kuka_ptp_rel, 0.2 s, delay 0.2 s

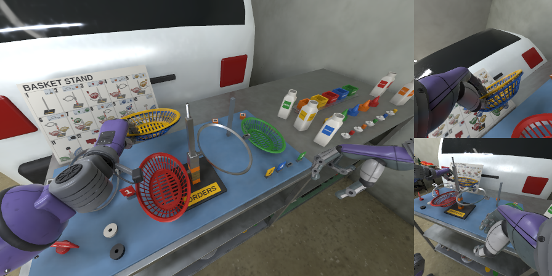R joints 114 115 -95 125 126 -51 -18, 312 -330 948, -17 47 -87, 94 35 0, 40, tips 15 19 125, 24 74 126, 6 74 126, -10 40 66. L joints 68 51 -58 128 -14 -63 77, 568 137 948, 67 -8 -74, -74 3 -67, 2, tips 15 -40 124, 23 -56 125, 7 -57 125, -10 -43 56. Torso joints 390. Base. Head -11 44. Camera 180 -16 1274, 71 -14 -69, -19 -98 0

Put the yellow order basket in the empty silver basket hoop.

R: GRIP(40.6)
L: PTP_REL {A1 2.88, A2 2.32, A3 0.89, A4 0.82, A5 6.42, A6 3.95, A7 -2.61}
L: GRIP(0.0)
L: SET_thumb({thumb_x 1.5, thumb_y -7.4, thumb_z -4.3})
L: SET_index({index_x -0.6, index_y 3.7, index_z -2.3})
L: SET_middle({middle_x -0.4, middle_y 4.0, middle_z -3.0})
